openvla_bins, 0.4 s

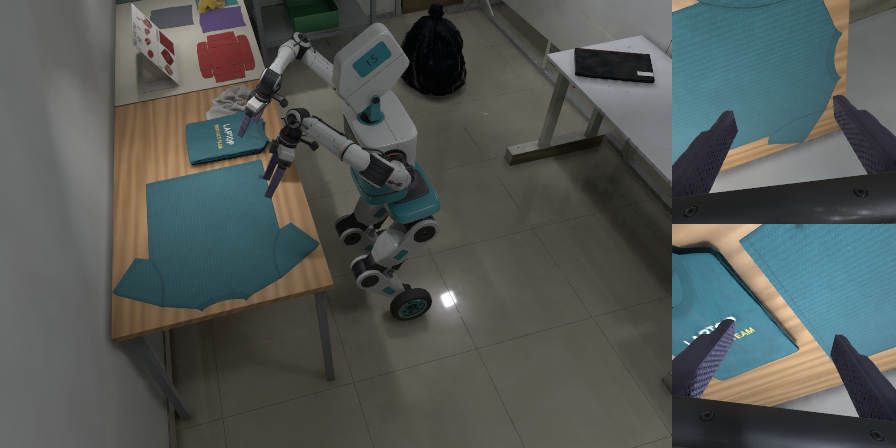R -347 -385 2152, -43 54 72, -40 61 -69, 99. L -225 -129 1807, -42 77 49, 16 59 -79, 99. Base. Camera 1580, -5 -66 -75

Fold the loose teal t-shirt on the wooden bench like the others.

123 131 142 114 160 139 183 150 140 145 126 175 149 185 128 128 128
